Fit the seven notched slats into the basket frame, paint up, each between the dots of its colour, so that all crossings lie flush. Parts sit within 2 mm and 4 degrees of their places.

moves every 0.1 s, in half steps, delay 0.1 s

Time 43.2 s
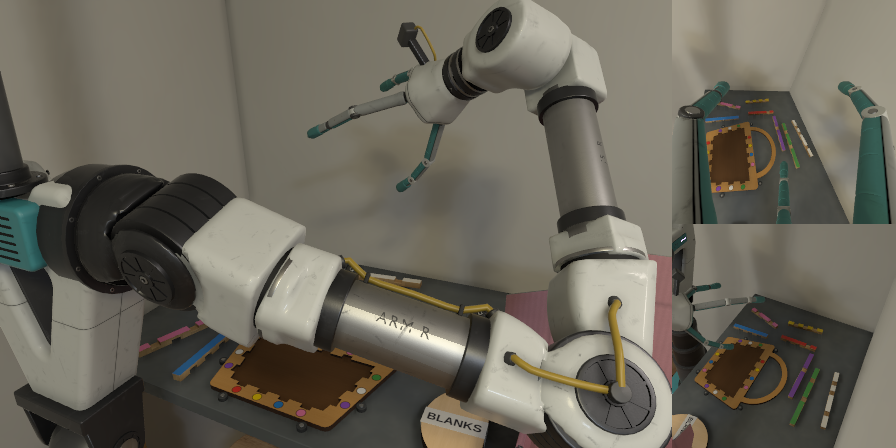C522 R509542444449549571585520548175t500404700i583548700m417548700e546572333

R493522493453514508500e503390475
R502520487456518509500e495398470
R508516486460520508500
R511512484465520508500e489424474
R512510485471518506500e486438478
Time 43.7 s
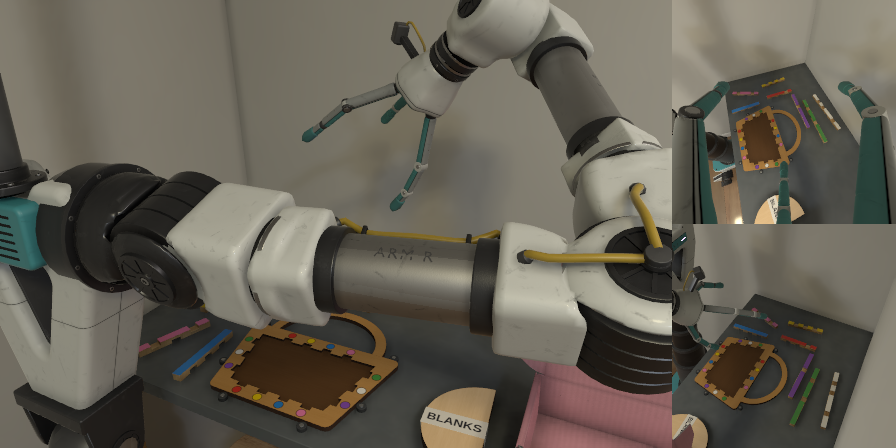C522 R509548441451567555587539530175t500404700i583548700m417548700e547546326

R512506485477516505500
R509502488483512503500
R506500494
R502498499496504500500
hold
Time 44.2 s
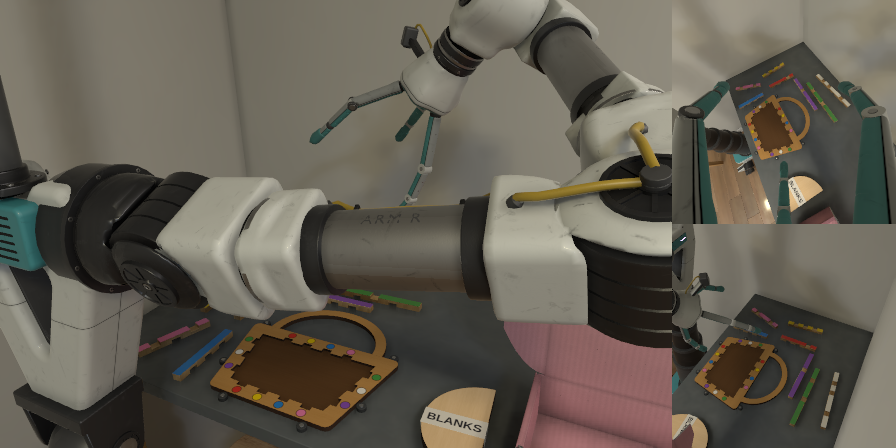C522 R511550438454574549588546514175t500404700i583548700m417548700e544534322

hold
hold
hold
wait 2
R493494504
R493492504
